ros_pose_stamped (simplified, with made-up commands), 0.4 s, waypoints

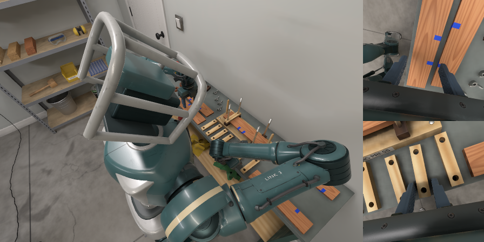R 342 -79 16, 49 -5 -87, -10 -99 0, 32. L 358 308 74, 0 0 -100, 100 1 0, 63. Base. Camera 6 -294 750, 27 59 -76, 84 -53 -11
right_pose: {position: {x: 0.3420, y: -0.0789, z: 0.0155}, orientation: {x: 0.965, y: -0.050, z: 0.256, w: 0.014}}
right_gripper: {position: 0.0323}
left_pose: {position: {x: 0.3585, y: 0.3085, z: 0.0739}, orientation: {x: -0.704, y: -0.710, z: 0.000, w: 0.003}}
left_gripper: {position: 0.0628}
base: {forward: 0.0000, left: 0.0000, turn_left: 0.000}

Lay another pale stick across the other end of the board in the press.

right_pose: {position: {x: 0.3420, y: -0.0788, z: 0.0160}, orientation: {x: 0.965, y: -0.050, z: 0.256, w: 0.014}}
right_gripper: {position: 0.0003}
left_pose: {position: {x: 0.3585, y: 0.3085, z: 0.0740}, orientation: {x: -0.704, y: -0.710, z: 0.000, w: 0.003}}
